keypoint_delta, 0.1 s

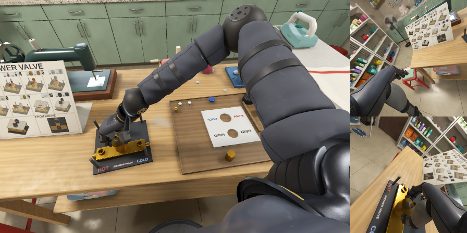R -209 513 308, 1 100 0, -100 1 0, 38, tips 13 20 124, 24 72 125, 6 73 125, -10 40 62, -21 39 56. L -524 280 -102, 0 100 0, 65 0 -76, 96, tips 15 12 123, 21 -106 124, 4 -106 125, -13 -107 122, -28 -104 102. Base. Head -30 50. Camera 594, 0 77 64, 100 0 0

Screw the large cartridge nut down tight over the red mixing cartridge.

R499500500483500487518500514t505525494i498488497m500487496r500500497l500500499 L500500500t500500500 B500500500
